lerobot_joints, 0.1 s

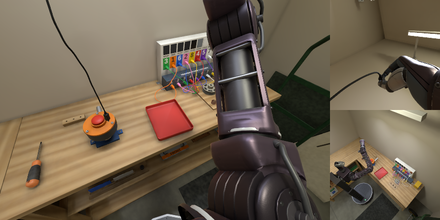R joints 115 41 -50 87 85 -49 4, 507 -95 680, 76 48 -43, 20 46 87, 2, tips 13 29 104, 13 49 105, 6 38 53, -8 35 47, -18 35 43. Torso joints 674. Base. Head -37 46. Camera 115 -51 546, 55 -42 -72, -60 -80 0
{"j1.pos": 115.3, "j2.pos": 41.4, "j3.pos": -49.6, "j4.pos": 86.5, "j5.pos": 84.5, "j6.pos": -49.0, "j7.pos": 3.8, "grip.pos": 2, "thumb_x.pos": 13.3, "thumb_y.pos": 29.2, "thumb_z.pos": 103.9, "index_x.pos": 13.4, "index_y.pos": 49.4, "index_z.pos": 104.9, "middle_x.pos": 5.8, "middle_y.pos": 38.1, "middle_z.pos": 52.6, "ring_x.pos": -8.2, "ring_y.pos": 35.2, "ring_z.pos": 47.4, "little_x.pos": -18.4, "little_y.pos": 35.2, "little_z.pos": 42.8, "t1.pos": 673.6, "forward.pos": 0.0, "left.pos": 0.0, "turn_left.pos": 0.0, "pan.pos": -36.9, "tilt.pos": 46.0}

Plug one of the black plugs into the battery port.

{"j1.pos": 115.2, "j2.pos": 41.6, "j3.pos": -49.5, "j4.pos": 86.5, "j5.pos": 84.8, "j6.pos": -49.0, "j7.pos": 3.6, "grip.pos": 1, "thumb_x.pos": 15.2, "thumb_y.pos": 46.3, "thumb_z.pos": 97.7, "index_x.pos": 16.2, "index_y.pos": 31.8, "index_z.pos": 97.1, "middle_x.pos": 5.8, "middle_y.pos": 38.1, "middle_z.pos": 52.5, "ring_x.pos": -8.3, "ring_y.pos": 34.6, "ring_z.pos": 48.2, "little_x.pos": -17.9, "little_y.pos": 34.4, "little_z.pos": 43.4, "t1.pos": 673.6, "forward.pos": 0.0, "left.pos": -4.5, "turn_left.pos": 0.0, "pan.pos": -36.9, "tilt.pos": 46.0}
